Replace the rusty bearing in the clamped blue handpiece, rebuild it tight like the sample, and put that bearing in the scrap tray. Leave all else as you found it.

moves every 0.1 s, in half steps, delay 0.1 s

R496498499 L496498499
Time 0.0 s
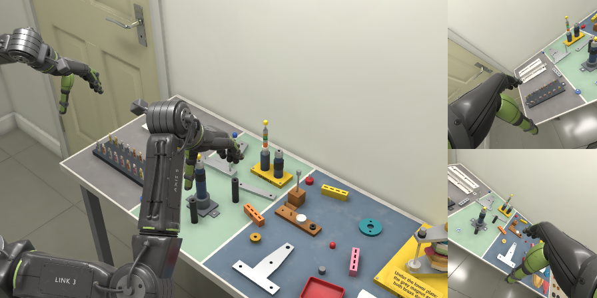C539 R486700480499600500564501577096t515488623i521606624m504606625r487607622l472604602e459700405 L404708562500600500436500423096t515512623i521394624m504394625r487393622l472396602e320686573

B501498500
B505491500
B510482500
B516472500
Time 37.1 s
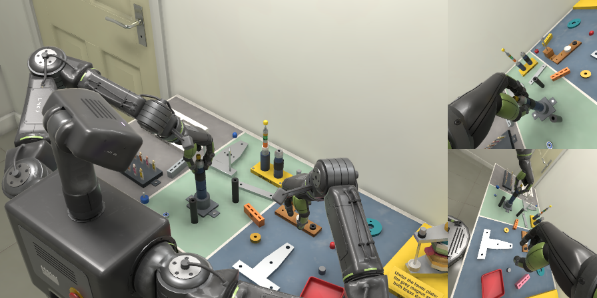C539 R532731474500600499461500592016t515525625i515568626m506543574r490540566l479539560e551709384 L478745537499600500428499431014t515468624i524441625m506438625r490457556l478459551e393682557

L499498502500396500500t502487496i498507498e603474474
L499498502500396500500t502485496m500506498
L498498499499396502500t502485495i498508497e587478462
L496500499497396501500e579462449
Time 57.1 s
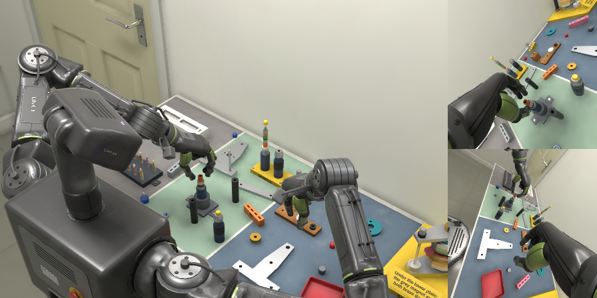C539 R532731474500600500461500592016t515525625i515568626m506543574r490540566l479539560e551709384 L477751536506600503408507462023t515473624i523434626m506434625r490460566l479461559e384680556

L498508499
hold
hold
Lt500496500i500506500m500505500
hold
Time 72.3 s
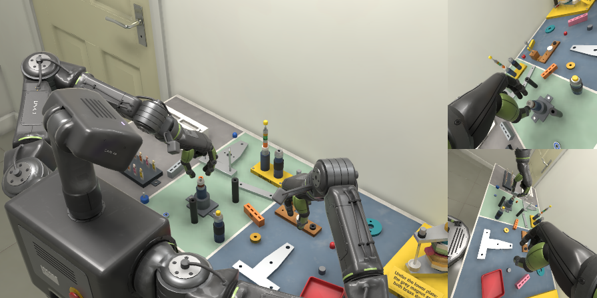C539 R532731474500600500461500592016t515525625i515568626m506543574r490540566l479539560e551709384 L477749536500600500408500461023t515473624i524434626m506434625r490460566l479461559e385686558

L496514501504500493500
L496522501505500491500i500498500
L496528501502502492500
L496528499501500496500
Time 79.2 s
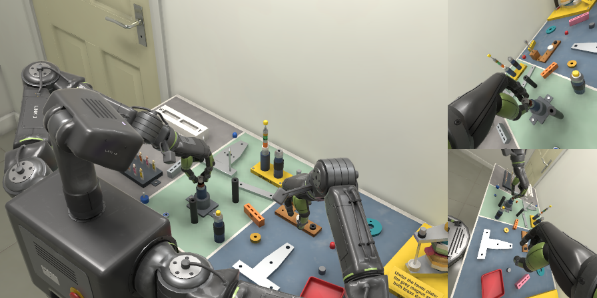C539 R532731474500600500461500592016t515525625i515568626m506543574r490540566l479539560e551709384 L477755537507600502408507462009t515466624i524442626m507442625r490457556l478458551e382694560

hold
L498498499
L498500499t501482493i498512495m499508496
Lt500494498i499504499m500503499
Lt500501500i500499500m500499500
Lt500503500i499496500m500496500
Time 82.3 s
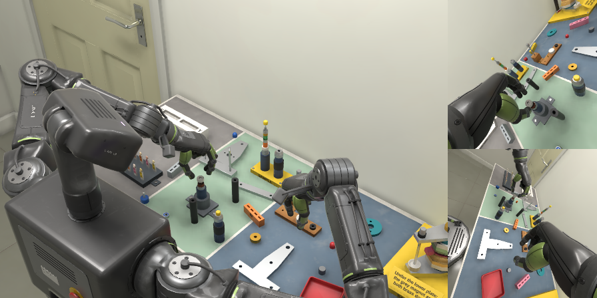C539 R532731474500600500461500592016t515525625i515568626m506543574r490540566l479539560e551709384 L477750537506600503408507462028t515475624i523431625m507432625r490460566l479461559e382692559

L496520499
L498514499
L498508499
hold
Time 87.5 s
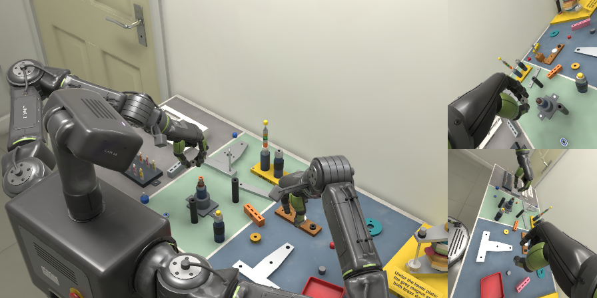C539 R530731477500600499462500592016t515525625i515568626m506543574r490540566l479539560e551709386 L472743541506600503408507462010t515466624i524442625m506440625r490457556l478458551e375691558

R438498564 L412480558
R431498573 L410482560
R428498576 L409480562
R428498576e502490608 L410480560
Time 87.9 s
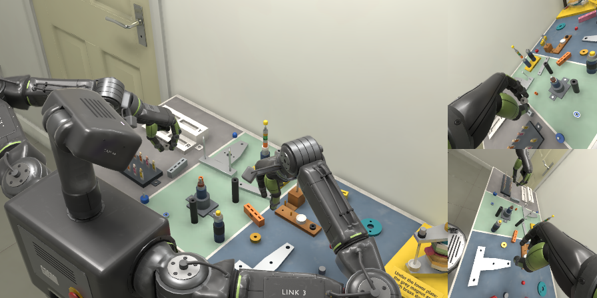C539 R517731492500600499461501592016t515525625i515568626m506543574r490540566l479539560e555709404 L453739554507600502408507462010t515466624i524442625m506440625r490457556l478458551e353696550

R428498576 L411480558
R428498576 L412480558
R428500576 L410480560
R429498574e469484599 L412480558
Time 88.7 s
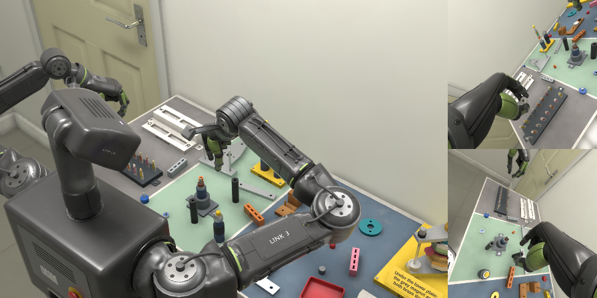C539 R486731527500600499461501592016t515525625i515568626m506543574r490540566l479539560e547704449 L419732579507600502408507462010t515466624i524442625m506440625r490457556l478458551e331709533

R453534550 L487496507
R469556532
R485568514
R495568503
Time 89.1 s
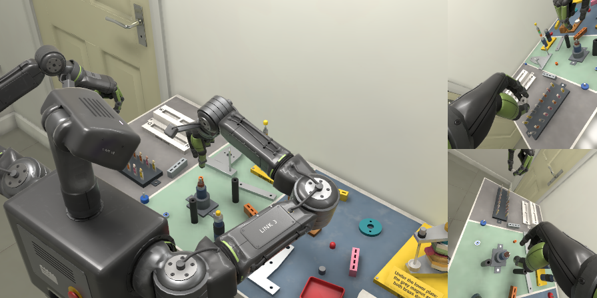C539 R477740537500600499461501592016t515525625i515568626m506543574r490540566l479539560e539707461 L416732581507600502408507462010t515466624i524442625m506440625r490457556l478458551e331710533

R499552496
R501532496
hold
R501502498
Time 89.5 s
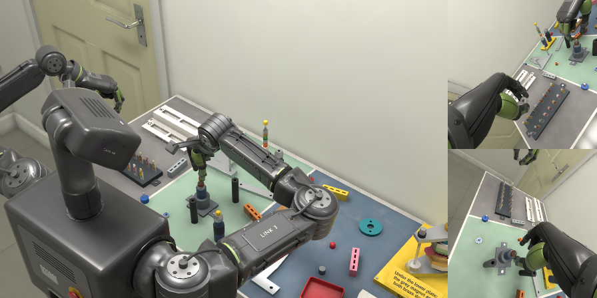C539 R477751537500600499462501592016t515525625i515568626m506543574r490540566l479539560e539714461 L416732581506600502408507462010t515466624i524442625m506440625r490457556l478458551e331710533

hold
hold
hold
L501496496
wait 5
R501496496e503494497 L503496497
R504496495e503494497
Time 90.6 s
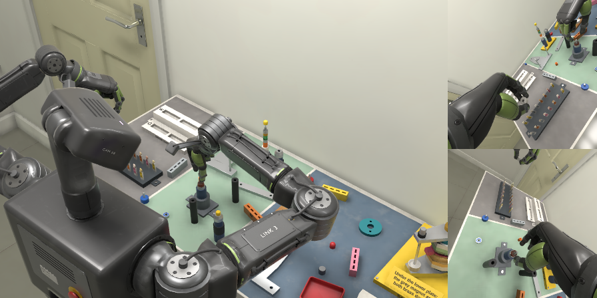C539 R477751537500600499461501592016t515525625i515568626m506543574r490540566l479539560e539714461 L416732581506600502408507462010t515466624i524442625m506440625r490457556l478458551e331710533

Re500498500
L501498496
Lt502488496i498506498m501504499
R499500497t500501500
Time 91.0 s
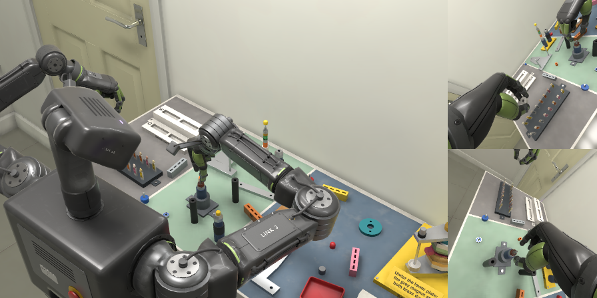C539 R478751537500600499461501592016t515525625i515568626m506543574r490540566l479539560e539713460 L417731580506600502408507462010t515466624i524442625m506440625r490457556l478458551e331709533

R501506498504500501500
R503516497507500504500
R504528495507500504500
R505534497508500502500
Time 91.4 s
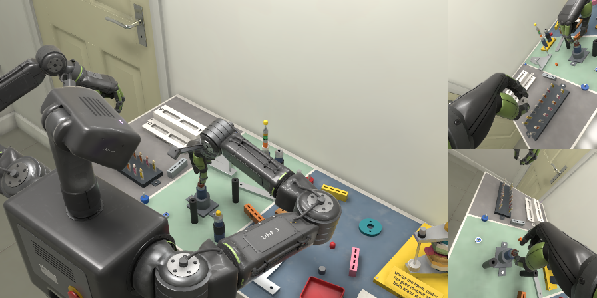C539 R478753537498600502461497592015t515526625i515568626m506543574r490540566l479539560e540715459 L417732581506600502408507462010t515466624i523441625m507439626r490457556l478458551e331709533

R503530499
R501524498502500501500
hold
R501502496
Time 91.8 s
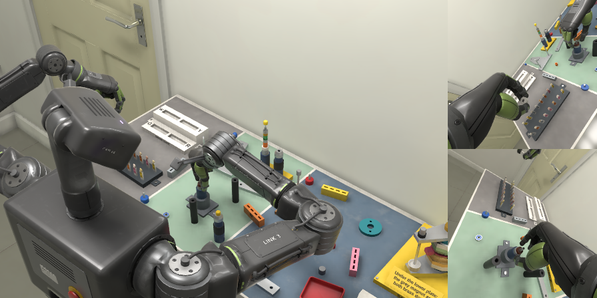C539 R478760537498600505461495592015t515526625i515568626m506543574r490540566l479539560e541721457 L417731580506600502408507462010t515466624i523441625m507439626r490457556l478458551e331709533

hold
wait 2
R501500498
R502500501t500506500i500494500
hold
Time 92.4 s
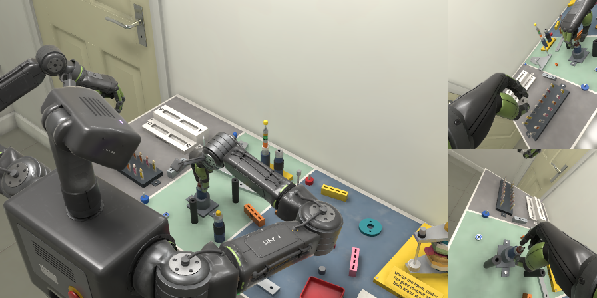C539 R478760537498600505461495592015t515526625i515568626m506543574r490540566l479539560e541721457 L417731580506600502408507462010t515466624i523441625m507439626r490457556l478458551e331709533

Rt500506500i500493500
Rt500505500i501493500
Rt500505500i500498500
Rt500501499i500496499
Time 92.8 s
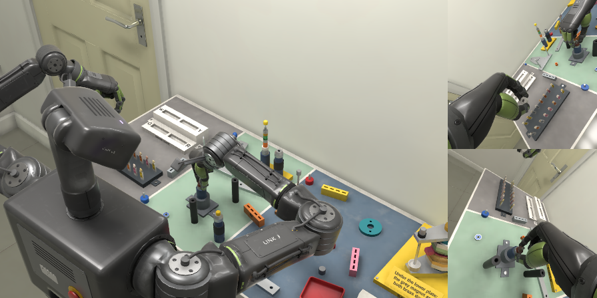C539 R478760537498600505461495592005t515533625i515561627m506543574r490540566l479539560e541721457 L417731581506600502408507462010t515466624i523441625m507439626r490457556l478458551e331709533

Rt502514495i503483494m500500499r500500499l500500499
Rt503527489i505471487m500500497r500500497l500500497 Lm499506497
Rt505535483i508463480l501500497
Rm500500497r500500497
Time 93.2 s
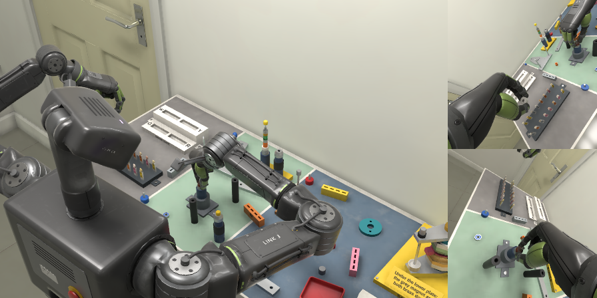C539 R478760537498600505461495592002t515535624i517559626m506544572r490540564l479539558e541721457 L417732581506600502408507462010t515466624i523441625m506440626r490457556l478458551e331709533

Rm500500497r500500497l501501497
Rm500500497
Rm500500497r500500497l500500498
Rm500500497r500500497l500500498
hold
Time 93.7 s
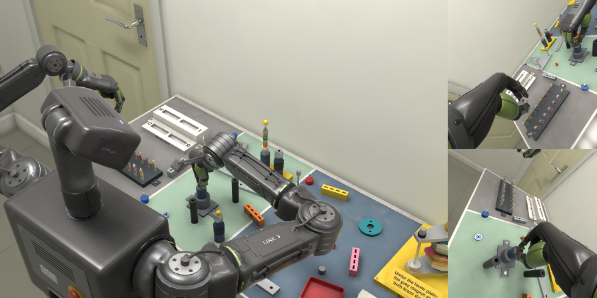C539 R478760537498600505461495592001t515535624i516559626m506544568r490540561l479540555e541721457 L417731581506600502408507462010t515466624i523441625m506440625r490457556l478458551e331709533

Rm500500497r500501498l500501498
R501496496
R501494496m500500497r499501498
hold
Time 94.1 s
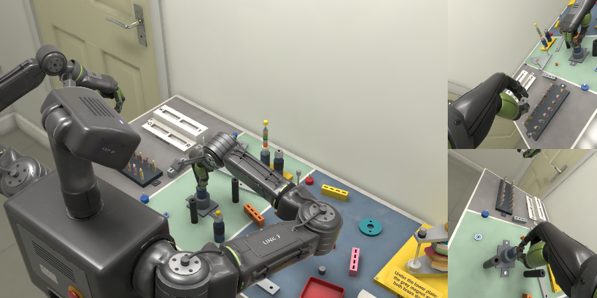C539 R478760537498600505461495592001t515535624i516559626m506544565r491541558l479540552e541721457 L417731581506600502408507462010t515466624i523441625m506440625r490457556l478458551e331709533

R501492496m500501498r499501499l500501499
hold
R499490497
R499488496r500502499
hold
R501486498
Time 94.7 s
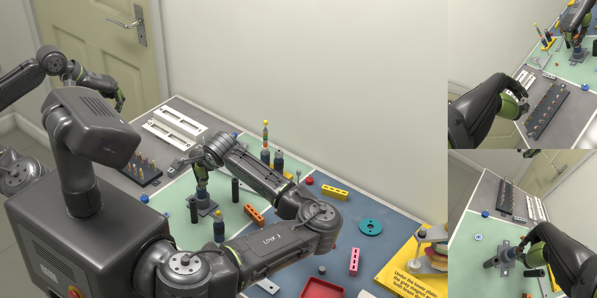C539 R478760537498600504461495592002t515536624i516560626m506545563r490542556l478542551e541721457 L417732581506600502408507462010t515466624i523441625m506440625r490457556l478458551e331709533

R501484498
R499482496
R499484496
R501484498
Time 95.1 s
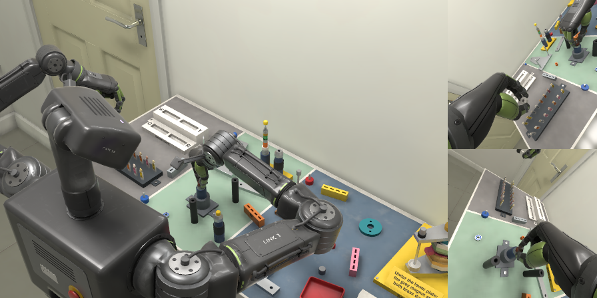C539 R478759537498600504461495592002t515536624i516560626m506545563r490543556l478542551e541720457 L417732581506600502408507462010t515466624i523441625m506440625r490457556l478458551e331709533

R501482496
R499482496
R499482496
R499482497
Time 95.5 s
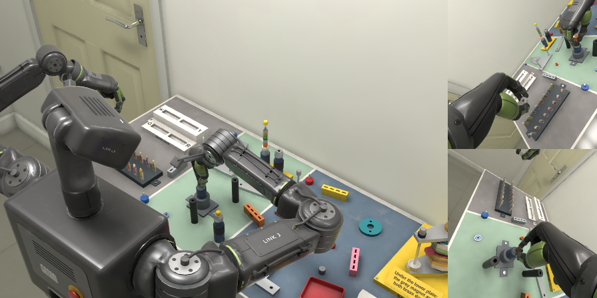C539 R478758537498600504462495592002t515536624i516560626m506545563r490543556l478542551e541720457 L417732581506600502408507462010t515466624i523441625m506440625r490457556l478458551e331709533

R499482497
R499484496
hold
hold
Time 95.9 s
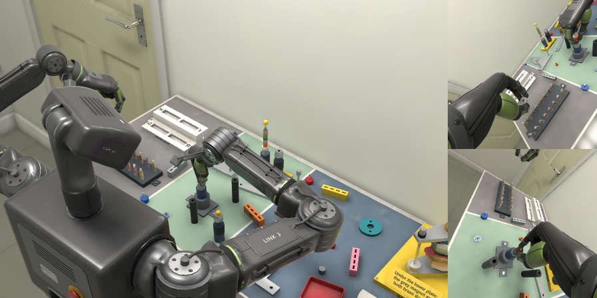C539 R478756537498600505461495592002t515536624i516560626m506545563r490543556l478542551e541719457 L417731581506600502408507462010t515466624i523441625m506440625r490457556l478458551e331709533

hold
R501494498t505530486i507466483 Lt500488496m500505498
R501490498t504524490i506472487
R499486496t503521492i504476490e501484503
R499480496t502518493i504478491e501482503
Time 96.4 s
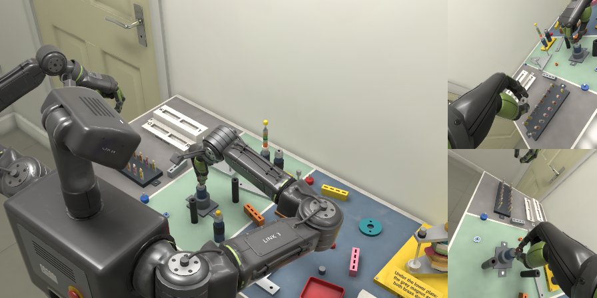C539 R478755537498600505461495592002t516535624i515560626m506545563r490543556l478542551e541718457 L417731580506600502408507462010t514466624i523441625m506440625r490457556l478458551e331709533

R501472496t502516494i503480492
R506466494t503514495i500482493
R519476479t503514496i501483494
R533488462500498500500t503513496i501484494
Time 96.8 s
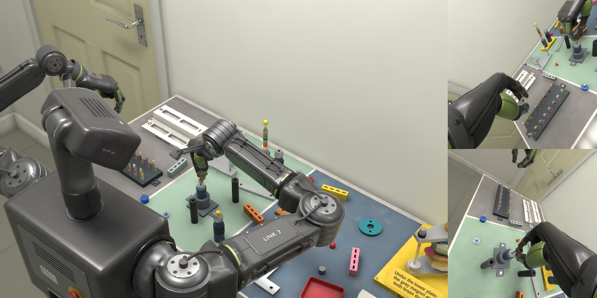C539 R479750537498600505461495592003t515534624i517559626m506545563r490543556l478542551e541715457 L417731580506600502408507462010t514466624i523441625m506440625r490457556l478458551e331709533

R551496445i502485495
R564500430498496499500t501513496i502487495
R571502422
R574502418498496499500
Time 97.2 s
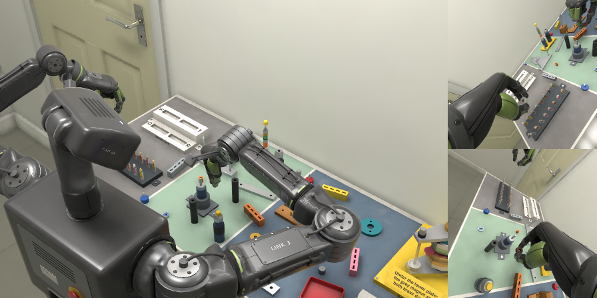C539 R489749526498600505460495591004t516533624i516559626m506545563r490543556l478542551e548715445 L417731580506600502408507462010t514466624i523441625m506440625r490457556l478458551e331709533

R574502418496496499500i502487496e530496398
R573502420t501512496e522492396
R573502420498496499500
R574502418498496499500
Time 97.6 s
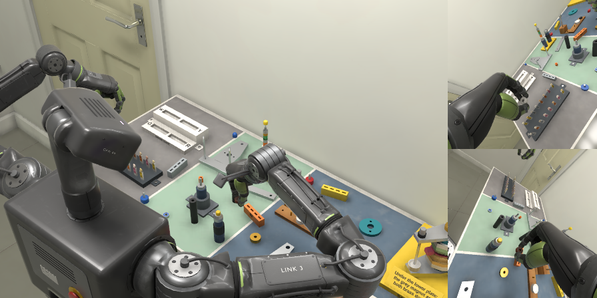C539 R504750508499600503458496591004t516534624i516559626m506545563r490543556l478542551e555715422 L417731580506600502408507462010t514466624i523441625m506440625r490457556l478458551e331709533

R576502419496496499500
R576502419
R576504419498498499500
R573502420498496499500
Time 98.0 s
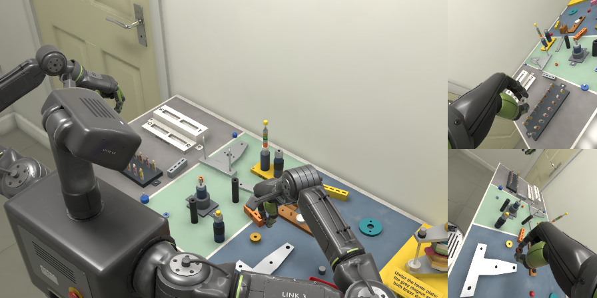C539 R520750490499600502456498590004t516533624i516559626m506545563r490543556l478542551e554715398 L417731580506600502408507462010t514466624i523441625m506440625r490457556l478458551e331709533

R573502420496496499500
R573504420496496499500 Lt502488496
R572512424498496499500
R566524431496496499500
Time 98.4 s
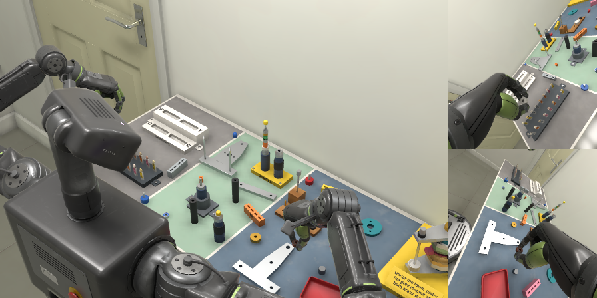C539 R536751473499600501453499588004t516533624i516559626m506545563r490543556l478542551e548712379 L417731580506600502408507462010t514466624i523441625m506440625r490457556l478458551e331709533

R553544445
R537562461498498499500
R522574477
R509574490t500512497
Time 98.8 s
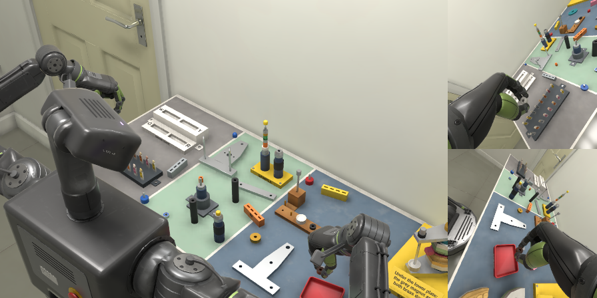C539 R547760460500600499452500588004t516533624i516559626m506545563r490543556l478542551e543710369 L417731580506600502408507462010t514466624i523441625m506440625r490457556l478458551e331709533

R501556498
R500532500
R500514500
hold
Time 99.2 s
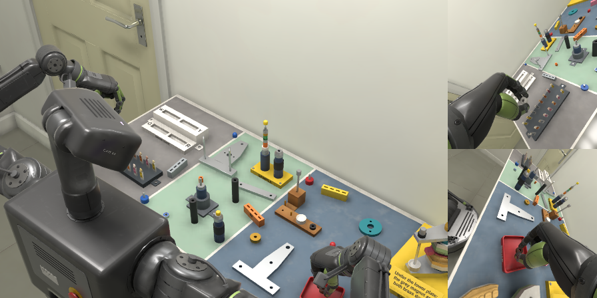C539 R548773459500600499451501587004t515533625i516559626m506545563r490543556l478542551e543712369 L417731580506600502408507462010t514466624i523441625m506440625r490457556l478458551e331709533

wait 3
R500498500
R499498502
hold
hold
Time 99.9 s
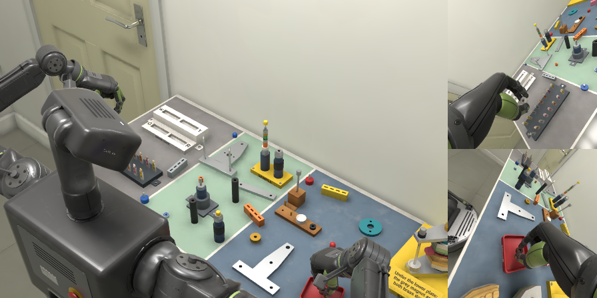C539 R548773459500600499452501587004t515533625i516559626m506545562r490543556l478542551e543712369 L417731580506600502408507462010t514466624i523441625m506440625r490457556l478458551e331709533

hold
R500502500
R500506500
R498510499
R498510499
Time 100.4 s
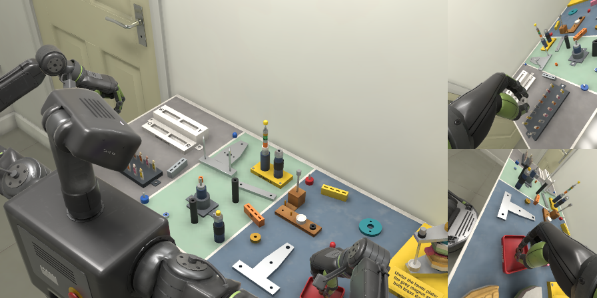C539 R548774459500600499452501587004t515533625i516559626m506545562r490543556l478542551e543712370 L417731580506600502408507462010t514466624i523441625m506440625r490457556l478458551e331709533

R500508500
R500508500
R500508500
R501508498
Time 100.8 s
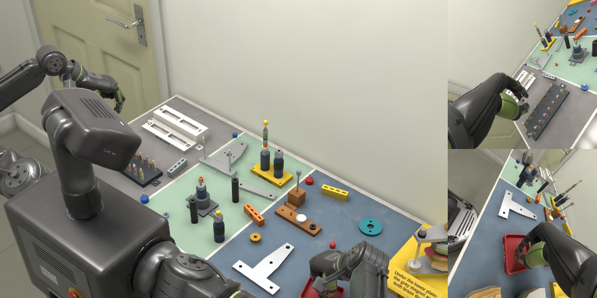C539 R548776459500600499452501587004t515533625i516559626m506545563r490543556l478542551e543713370 L417731580506600502408507462010t514466624i523441625m506440625r490457556l478458551e331709533

R501508498
R500508500
R500498500
hold
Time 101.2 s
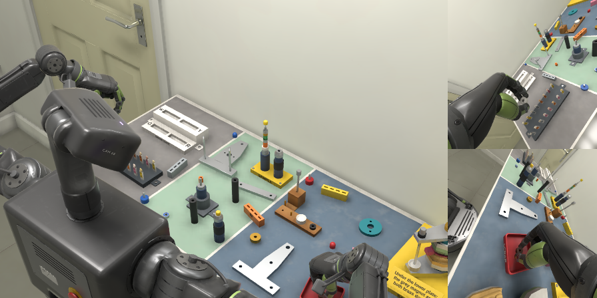C539 R548777459500600499452501587004t515533625i516558626m506545563r490543556l478542551e544713370 L417731580506600502408507462010t514466624i523441625m506440625r490457556l478458551e331709533

hold
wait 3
Rt501510497i502491497
Rt500504499i500496499
R502498501502500501500t500499500i500501500
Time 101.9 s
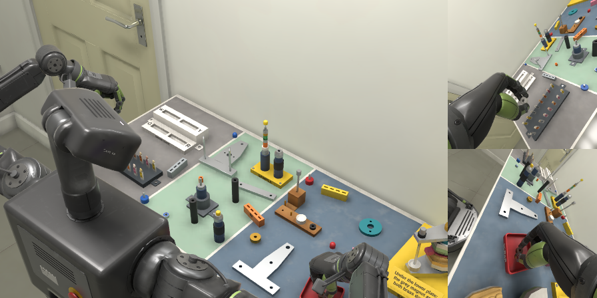C539 R548777459500600499452501587004t515533625i516559626m506545563r490543556l478542551e544713370 L417731580506600502408507462010t514466624i523441625m506440625r490457556l478458551e331709533

Rt500497500i499503500
Rt500495500i499504500
Rt500495499i499506499m500500502r500499502l500499503
Rt500498500m500499507r500498506
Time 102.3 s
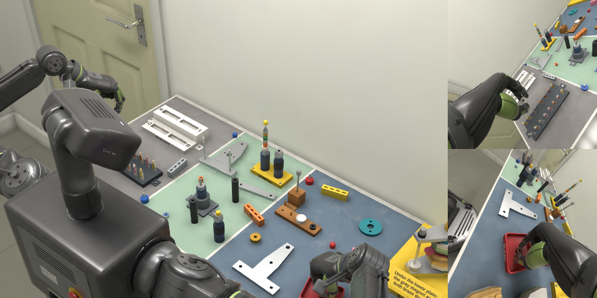C539 R548777459500600500451500587009t515530625i515562626m506545563r490543556l478542551e543713370 L417731580506600502408507462010t514466624i523441625m506440625r490457556l478458551e331709533

Ri500502500m500499505r500499504l501498506
Rt500501500m500499507r500497504
Rm500500505r500498504l500500503
Rm500500505l500500502
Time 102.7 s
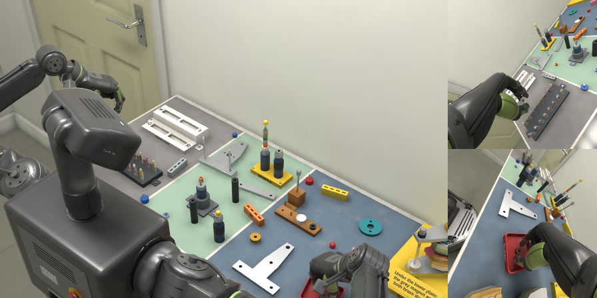C539 R548777459500600500452500587013t515528625i515566626m507544569r490541561l479539557e543713370 L417731580506600502408507462010t514466624i523441625m506440625r490457556l478458551e331709533

Rl500500502
Rr500500502
Rr500501501
Rr500501501
Rr500501501
R500490500m500500501
